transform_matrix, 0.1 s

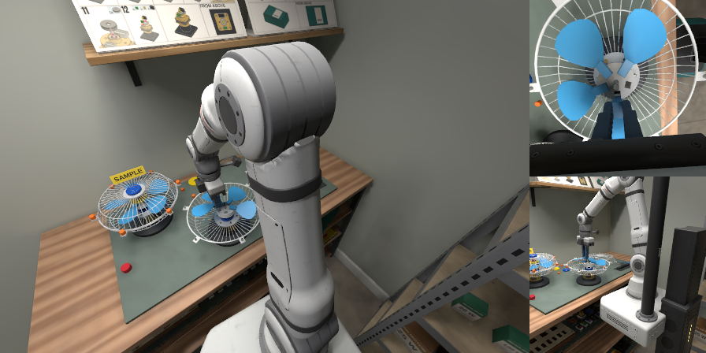R 470 45 187, 0 0 -100, -100 -4 0, 13. Base. Camera -2 111 707, 65 -35 -67, -47 -88 0
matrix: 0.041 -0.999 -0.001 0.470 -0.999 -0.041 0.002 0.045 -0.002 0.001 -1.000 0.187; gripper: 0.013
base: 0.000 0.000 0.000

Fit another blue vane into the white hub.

matrix: 0.041 -0.999 0.001 0.470 -0.999 -0.041 0.001 0.045 -0.001 -0.001 -1.000 0.186; gripper: 0.000
